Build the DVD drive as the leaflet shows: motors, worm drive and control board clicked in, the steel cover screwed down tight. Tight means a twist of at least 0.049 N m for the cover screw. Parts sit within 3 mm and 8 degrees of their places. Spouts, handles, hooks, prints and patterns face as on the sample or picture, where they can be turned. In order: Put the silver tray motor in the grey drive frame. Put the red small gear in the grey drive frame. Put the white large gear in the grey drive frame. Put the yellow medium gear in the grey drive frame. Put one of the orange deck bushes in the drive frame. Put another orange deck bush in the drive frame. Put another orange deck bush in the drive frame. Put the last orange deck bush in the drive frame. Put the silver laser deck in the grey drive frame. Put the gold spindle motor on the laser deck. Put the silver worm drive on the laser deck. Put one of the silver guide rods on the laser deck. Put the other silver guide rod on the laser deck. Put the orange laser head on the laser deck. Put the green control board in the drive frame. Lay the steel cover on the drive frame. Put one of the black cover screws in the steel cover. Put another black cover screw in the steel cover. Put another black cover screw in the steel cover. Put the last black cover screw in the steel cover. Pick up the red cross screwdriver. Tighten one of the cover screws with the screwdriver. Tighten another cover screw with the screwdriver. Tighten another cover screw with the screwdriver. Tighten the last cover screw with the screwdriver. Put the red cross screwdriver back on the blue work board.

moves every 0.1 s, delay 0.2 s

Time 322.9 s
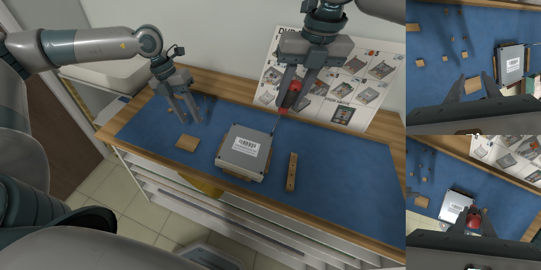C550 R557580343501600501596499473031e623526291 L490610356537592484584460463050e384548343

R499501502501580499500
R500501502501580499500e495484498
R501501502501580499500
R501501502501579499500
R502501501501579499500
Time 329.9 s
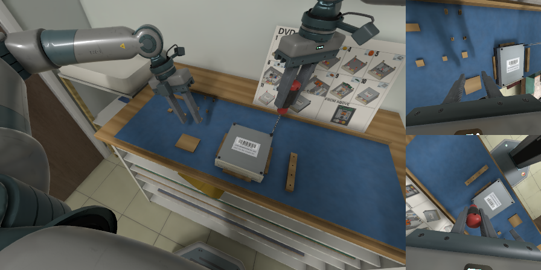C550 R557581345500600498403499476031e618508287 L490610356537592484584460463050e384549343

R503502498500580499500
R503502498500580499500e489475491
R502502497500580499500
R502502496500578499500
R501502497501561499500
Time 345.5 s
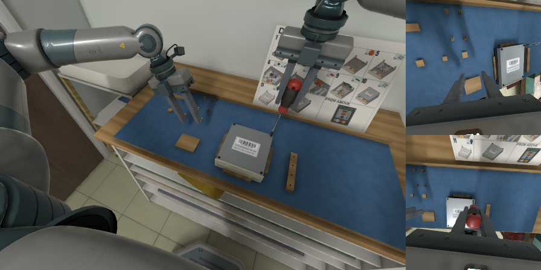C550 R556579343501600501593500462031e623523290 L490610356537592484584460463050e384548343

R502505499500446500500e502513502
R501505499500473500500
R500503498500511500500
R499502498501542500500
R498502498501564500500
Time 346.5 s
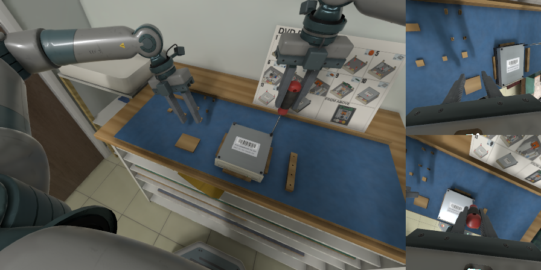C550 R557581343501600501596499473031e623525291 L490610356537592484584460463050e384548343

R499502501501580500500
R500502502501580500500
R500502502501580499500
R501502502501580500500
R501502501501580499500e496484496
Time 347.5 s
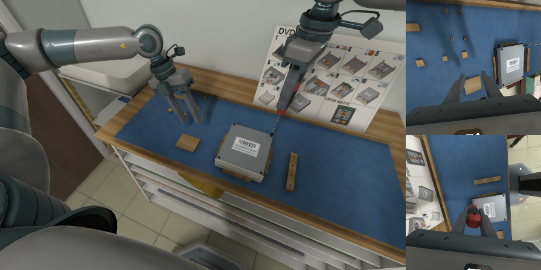C550 R556581344501600498426499433031e619512289 L490610356537592484584460463050e384548343

R503502499501580499500
R503502499501580499500e493478492
R503502498501580499500
R503502498501580499500
R502502497500580499500e488474491
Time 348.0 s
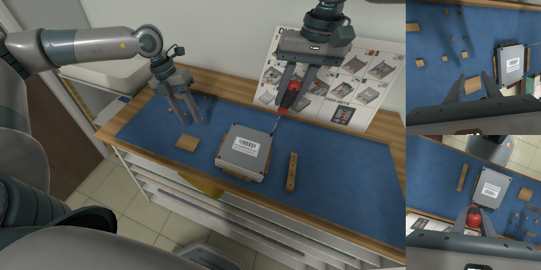C550 R557581345499600498405499533031e617504286 L490610356537592484584460463050e384548343

R502502497500576499500
R502502497500557499500
hold
R501502498500515500500
hold
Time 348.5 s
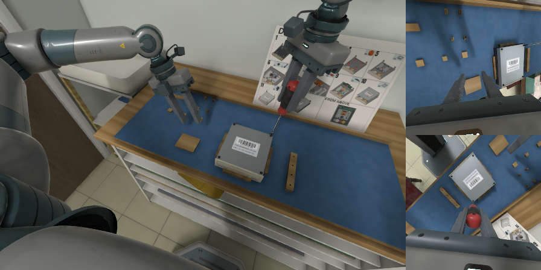C550 R558581344498600500478500597031e613494282 L490610356537592484584460463050e384548343

hold
hold
R501498499500498500500
R501496499500492500500
R501494500500472500500
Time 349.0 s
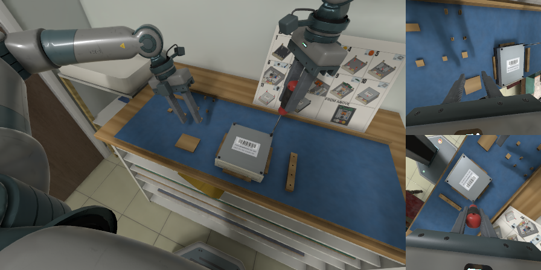C550 R558581344498600500490500599031e613493281 L490610356537592484584460463050e384548343

R500494500501451500500
R500495500501434500500
R499497500500426500500
R499498500500423500500e507525512
R498499500500423500500
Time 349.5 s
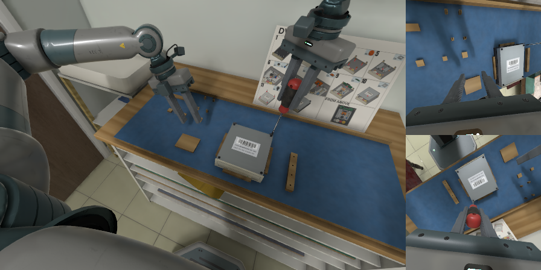C550 R558580344498600499442500581031e615497282 L490610356537592484584460463050e384548343

R498500499500423500500
R498499499500422500500
R499499498500422500500e504522509
R499499498500422501500
R499499498500422501500
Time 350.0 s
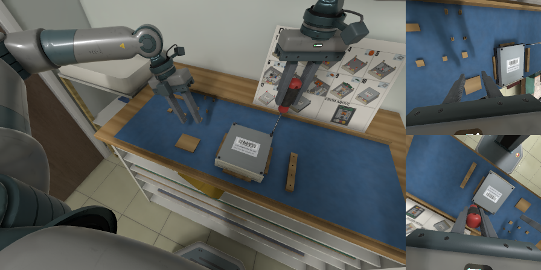C550 R557580345500600498401500489031e618506286 L490610356537592484584460463050e384548343

R498499497500422501500e503519507
R499500497500422500500
R499499496500422500500
R500500496500422500500
R501499496500422500500e504516504
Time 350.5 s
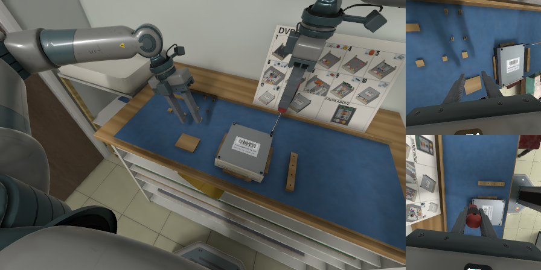C550 R556579344501600499460500408031e620513289 L490610356537592484584460463050e384548343

R501499497500422500500
R502499497500422500500
R502499497500422500500
R502499497500422500500
R502499497500422500500e503516503
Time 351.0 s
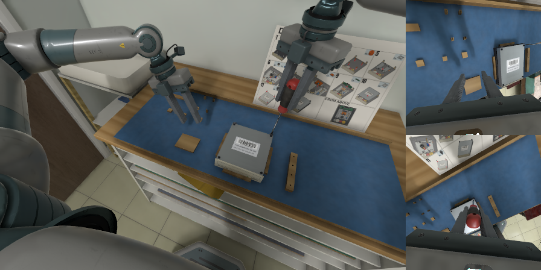C550 R556580343501600501561500421031e622520290 L490610356537592484584460463050e384548343

R502500498500422500500
R503501498500422500500
R503503499500426500500
R503505499500446500500
R501505499500469500500
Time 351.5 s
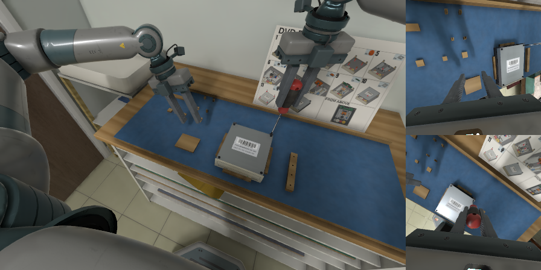C550 R557580343500600501599500514031e623527291 L490610356537592484584460463050e384548343

hold
R500502498
hold
hold
R501502499500500500500
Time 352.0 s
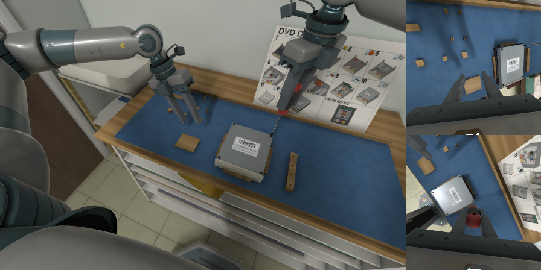C550 R557581343500600501587499549031e624531292 L490610356537592484584460463050e384548343

hold
R501502499500504500500
R500502499500524500500e500496499
R499502498500547500500
R499502498500566500500
R498502499500575500500
R498502499500579500500e496486499
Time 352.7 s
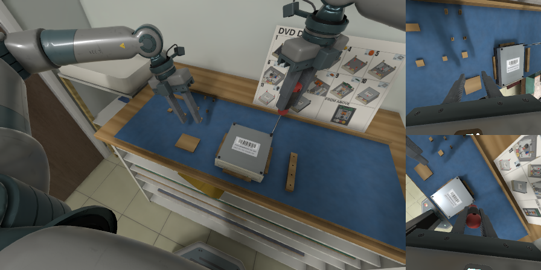C550 R557581343500600501595500532031e624529292 L490610356537592484584460463050e384548343

R498502500500577500500
R499502500501564500500
R499502500501549500500
R500502500501537500500
R500502500501531500500
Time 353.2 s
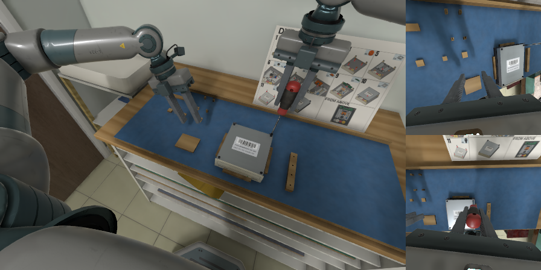C550 R556581343501600500579499439031e622524291 L490610356537592484584460463050e384548343

R500502500501528500500
R500502500501530500500
R500502500501543500500e497491499
R500502501501558500500
R500502501501571500500
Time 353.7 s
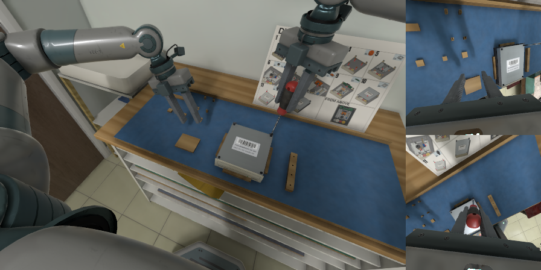C550 R556581343502600500545499411031e622522291 L490610356537592484584460463050e384548343

R501502502500577499500
R501502502501579500500e495484497
R502502501501580499500
R502502501501580499500
R503502501501580499500
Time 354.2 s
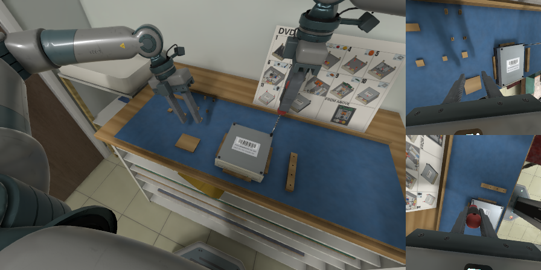C550 R556581344501600498460499408031e620516290 L490610356537592484584460463050e384548343

R503502500501580500500e497483494
R504501499501580499500
R503501499501580499500
R501499499500500500500
R500499499
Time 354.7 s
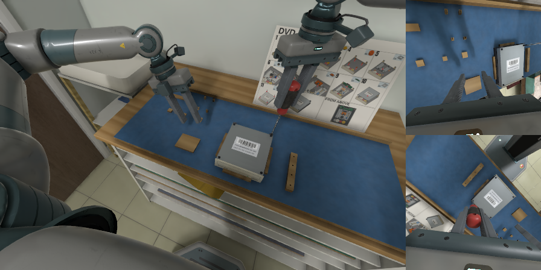C550 R557581345499600498400499491031e619509287 L490610356537592484584460463050e384548343

hold
hold
hold
hold
hold
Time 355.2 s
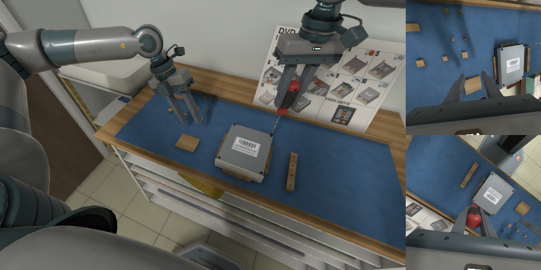C550 R557581344500600497400499493031e619510287 L490610356537592484584460463050e384548343

R501500499501508500500
R501500498502517499500
R501500498502525499500e498492497
R501500499501526499500
R502500499501520500500
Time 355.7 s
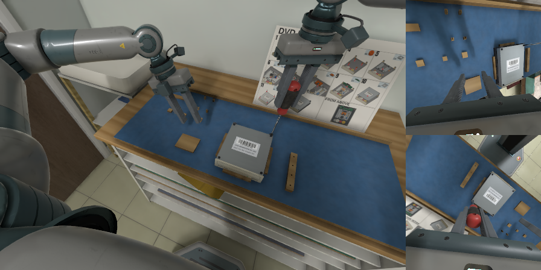C550 R557582344499600498400499497031e619509287 L490610356537592484584460463050e384548343

hold
hold
hold
hold
hold
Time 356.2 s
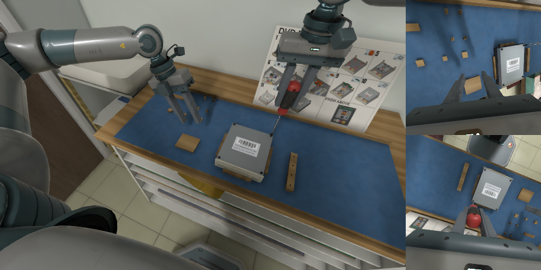C550 R557581344499600499402499520031e619507286 L490610356537592484584460463050e384548343

R500500500501497499500 L506496498502504500500
R500499500501493499500 L513492498505508500500
R500496500 L525485496509516500500
R501492499501495500500 L535479495513522500500
R501487499 L545474494516528499500
R501483498 L551471493518531497500
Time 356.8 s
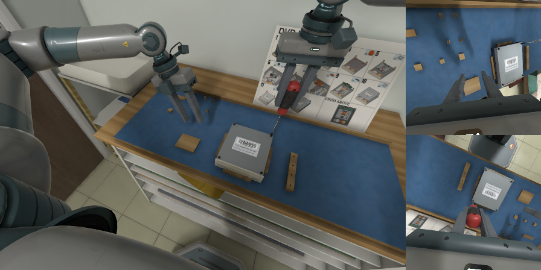C550 R557581344500600499401500516031e619507286 L493608356536592485581461456050e387547345

R501478498501498500500 L554468492519533495500e548482522
R503476499503494500500 L556467492518533493500
R508479499508485500500 L557467492517533491500
R513486499513476500500 L558467491516533489500
R517494499518469501500e534507473 L559467491515532487500
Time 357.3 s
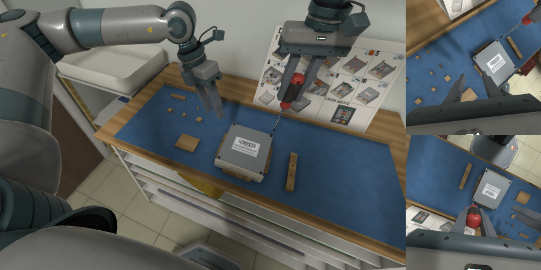C550 R557575344500600500401500513031e618505285 L512598354535594492554474420050e405541354

R518500499520465502500 L559467490514532486500
R517503498520464504500 L559466490512531484500
R516503498520463506500 L558466489511531483500
R515504497519463508500 L557466489509530483500e535506508
R514503496519463510500 L555467488507529483500
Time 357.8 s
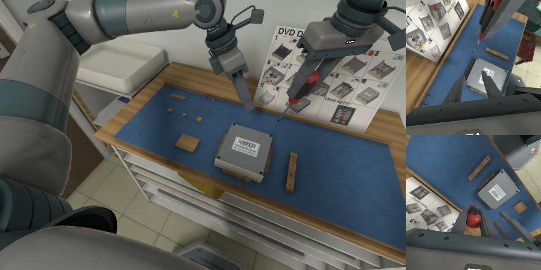C550 R563573345494597521404500473031e631507274 L535585351546588493510487401050e420539359

R514503495518463512500 L549470489505525484500
R513502494517463513500 L542475490503521486500
R512502493515465514500 L530481492501516489500
R511501493513467515500 L521486494500511492500
R509501494510473513500e515539482 L511491496500506495500
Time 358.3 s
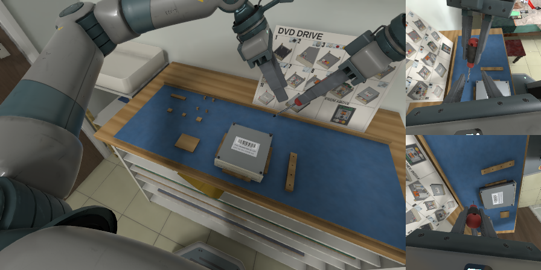C550 R568574344466587535429500430031e649525259 L555573347560578480471498404050e433542362

R507500495507478510500 L506496497
R504500496505484507500 L506503497
R502499496503489505500 L509510495
L514517493
R500499498501497502500 L517521491
